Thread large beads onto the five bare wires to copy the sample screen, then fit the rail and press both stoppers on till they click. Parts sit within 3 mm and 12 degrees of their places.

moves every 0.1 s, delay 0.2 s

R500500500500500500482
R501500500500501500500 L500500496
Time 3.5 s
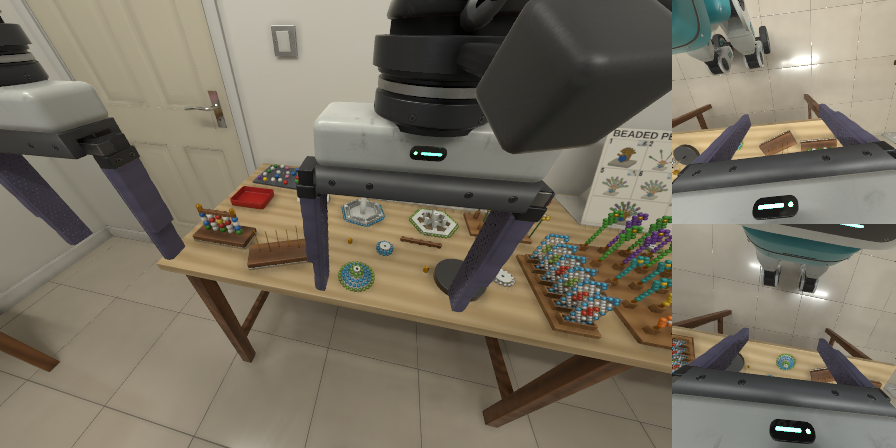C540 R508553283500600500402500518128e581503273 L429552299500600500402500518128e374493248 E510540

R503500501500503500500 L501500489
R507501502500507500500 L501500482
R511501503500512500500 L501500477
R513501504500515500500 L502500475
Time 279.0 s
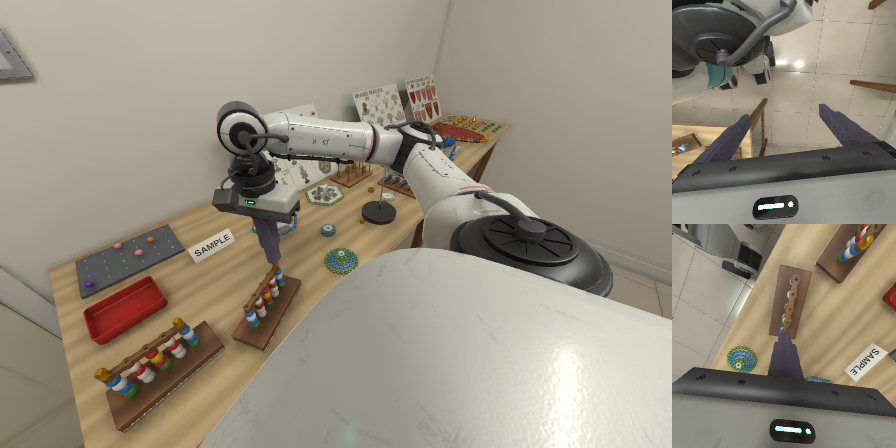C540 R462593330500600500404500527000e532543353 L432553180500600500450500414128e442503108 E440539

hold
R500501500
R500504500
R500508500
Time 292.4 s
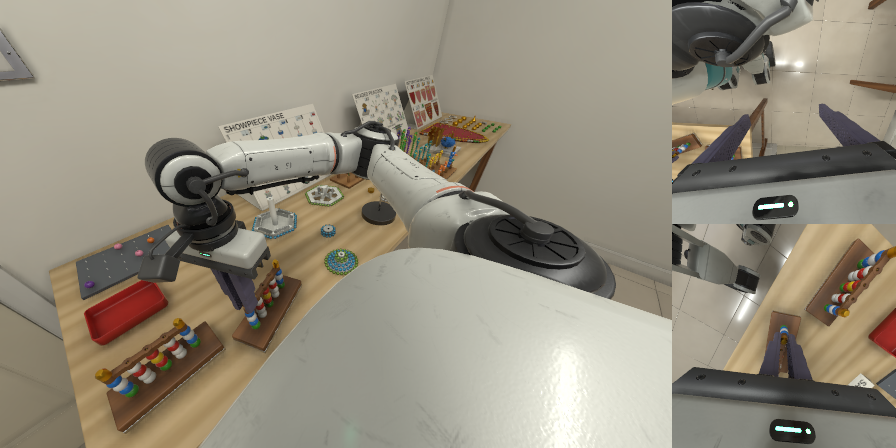C540 R454597306500600501404500528013e512542351 L432553180500600500450500414128e442504108 E440539

R500501500500500500500
hold
R500497500
R500492500
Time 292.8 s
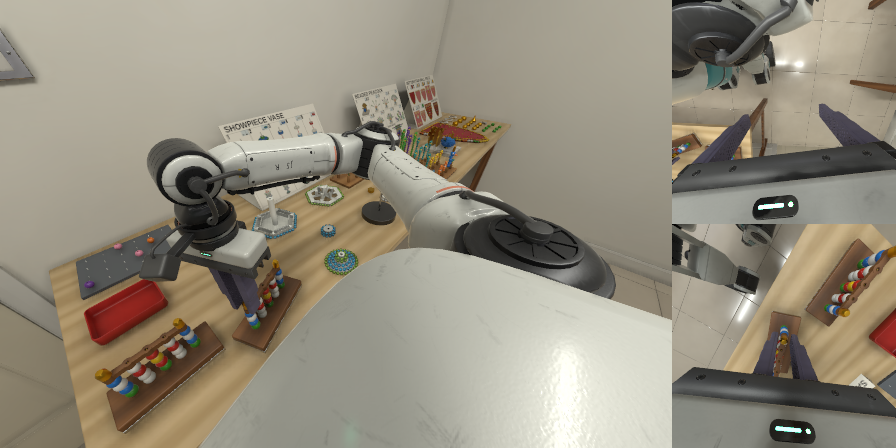C540 R454597306500600500404500528023e512542351 L432553180500600500450500414128e442504108 E440539

R500490500
R500490501
R500493501
hold
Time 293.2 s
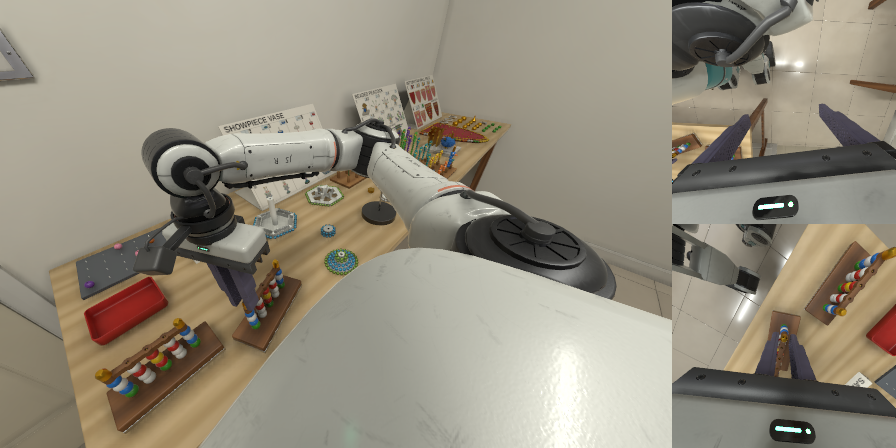C540 R454594306500600500404500528020e512541351 L432553180500600500450500414128e442504108 E440539

hold
R500500500500500500480
hold
hold
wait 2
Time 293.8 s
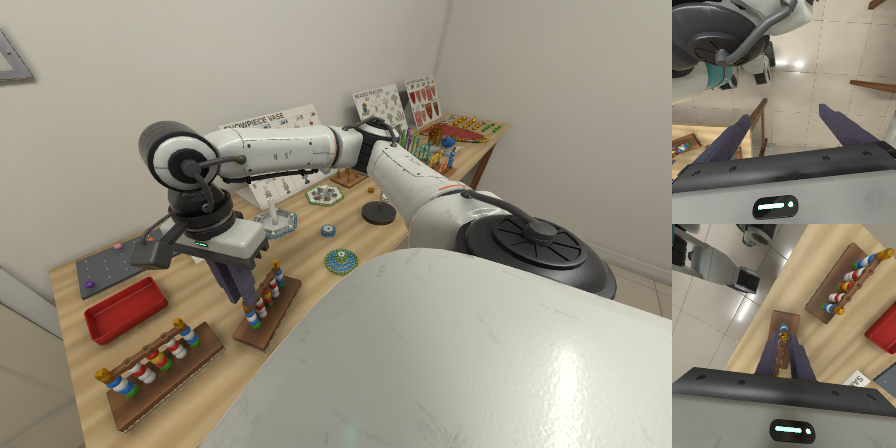C540 R454592306500600500404500528020e512541351 L432553180500600500450500414128e442504108 E440539

hold
hold
R500503500
R500505500
R500507500
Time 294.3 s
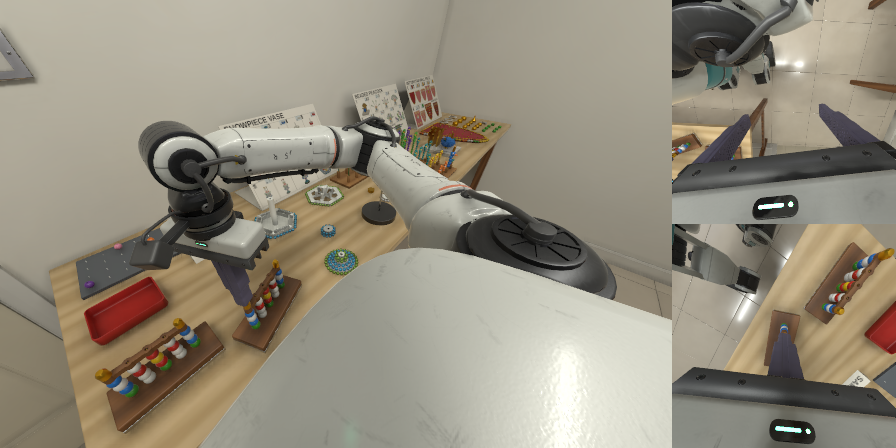C540 R454593306500600500404500528000e512541351 L432553180500600500450500414128e442504108 E440539

R500509500
R500511500
R501513500
hold
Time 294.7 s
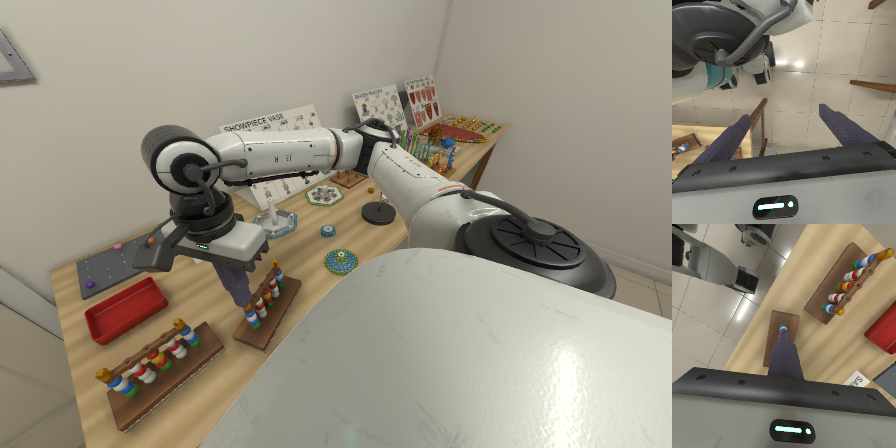C540 R453594306499600500404499528000e512541351 L432553180500600500450500414128e441504108 E440539

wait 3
R501509500
R501504500
R501501500
R501498500500500500519
